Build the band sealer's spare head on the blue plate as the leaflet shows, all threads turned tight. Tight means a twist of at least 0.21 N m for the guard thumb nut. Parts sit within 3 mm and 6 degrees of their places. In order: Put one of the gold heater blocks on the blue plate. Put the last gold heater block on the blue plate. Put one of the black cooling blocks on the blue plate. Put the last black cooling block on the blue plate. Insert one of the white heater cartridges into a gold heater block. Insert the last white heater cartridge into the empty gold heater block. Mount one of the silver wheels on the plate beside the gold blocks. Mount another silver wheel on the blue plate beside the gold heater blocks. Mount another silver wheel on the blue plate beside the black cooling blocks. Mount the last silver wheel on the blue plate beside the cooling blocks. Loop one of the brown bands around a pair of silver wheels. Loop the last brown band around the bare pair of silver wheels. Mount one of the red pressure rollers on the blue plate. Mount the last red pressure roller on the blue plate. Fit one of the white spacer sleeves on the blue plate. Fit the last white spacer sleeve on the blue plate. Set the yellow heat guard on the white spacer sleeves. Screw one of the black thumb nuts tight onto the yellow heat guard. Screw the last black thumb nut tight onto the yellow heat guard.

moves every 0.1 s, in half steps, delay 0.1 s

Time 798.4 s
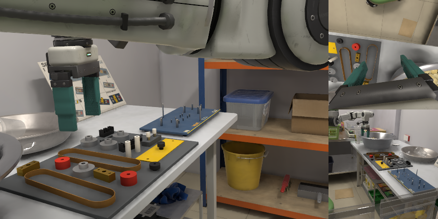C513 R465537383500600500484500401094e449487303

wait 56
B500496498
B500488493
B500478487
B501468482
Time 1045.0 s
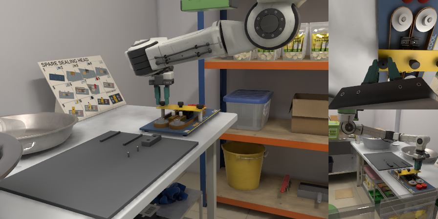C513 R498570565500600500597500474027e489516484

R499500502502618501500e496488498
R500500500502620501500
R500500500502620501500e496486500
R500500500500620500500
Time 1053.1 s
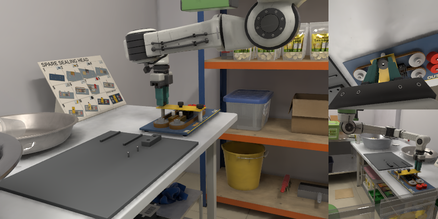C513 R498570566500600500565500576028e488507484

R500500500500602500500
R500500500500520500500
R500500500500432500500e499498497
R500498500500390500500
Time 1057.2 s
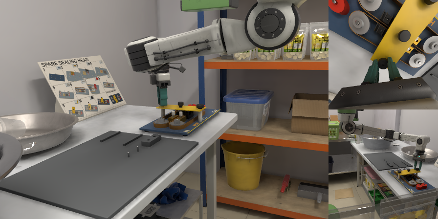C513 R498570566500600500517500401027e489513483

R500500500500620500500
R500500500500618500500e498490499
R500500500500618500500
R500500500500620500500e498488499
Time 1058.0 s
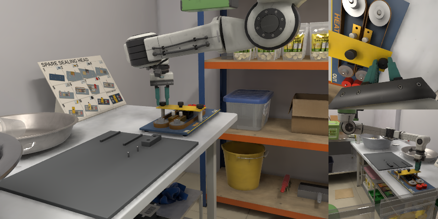C513 R498570566500600500400500505027e488510484

R500500500502618501500e497488501
R498500499500620500500
R498500499500620500500
R498500499500620500500e499494497
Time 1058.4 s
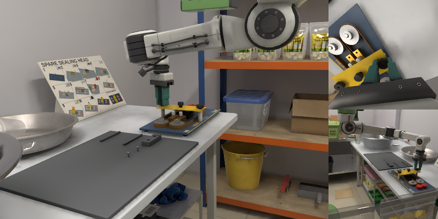C513 R498570566500600500440500580027e488508484

R500500500500496500500
hold
hold
hold
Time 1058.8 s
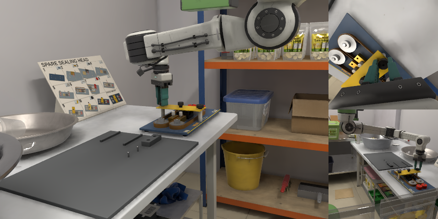C513 R498570565500600500449500586027e488508484

R502500501500496500500
hold
R502500501500506500500
R504498502500518500500
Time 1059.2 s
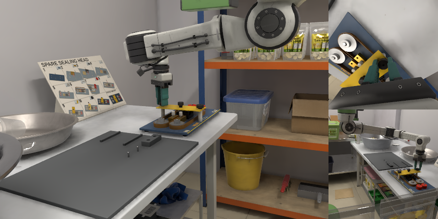C513 R498570565500600500448500586027e488508484

R504498502500528500500
R500500500500500500500
hold
hold
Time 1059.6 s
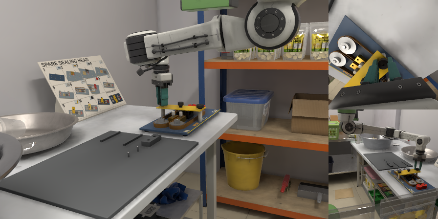C513 R498570565500600500453500589027e488509484

hold
hold
R500500500500498500511
hold
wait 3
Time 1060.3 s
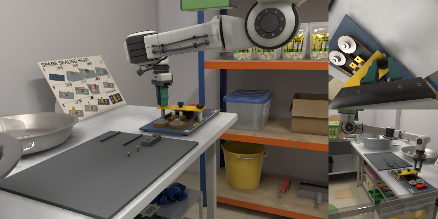C513 R498570565500600500453500588033e488509484

hold
hold
hold
R502476501
R503452499
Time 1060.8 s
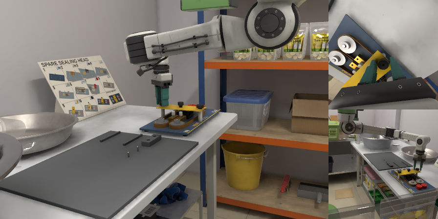C513 R498570565500600500452500588038e488509484

R512432497
R527424492e496454500
R550420489
R566424482
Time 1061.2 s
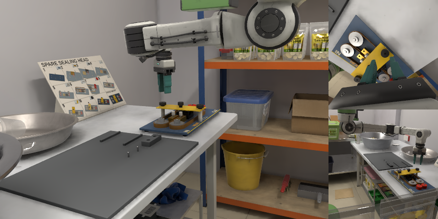C513 R502555564500600500452500588038e487502484

R573432481
R568438483
R554452486
R537468490
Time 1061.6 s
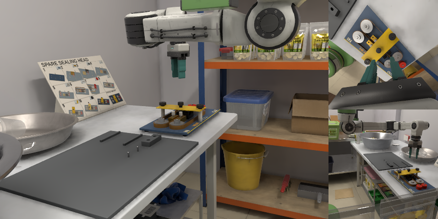C513 R517541561500600500452500588038e487495485

R519484495
hold
hold
hold
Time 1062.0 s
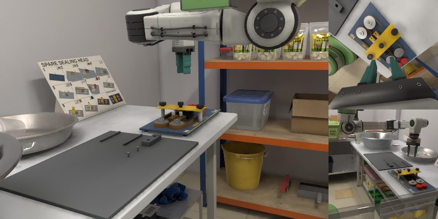C513 R521538560500600500452500588038e488493486

hold
hold
hold
hold
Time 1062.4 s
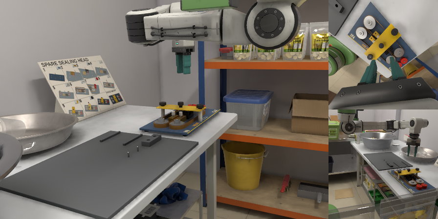C513 R520538560500600500452500588038e488493486

hold
hold
hold
hold
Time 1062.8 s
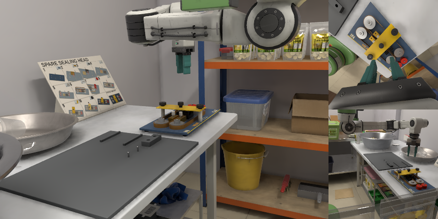C513 R520538560500600500452500588038e488493486

done
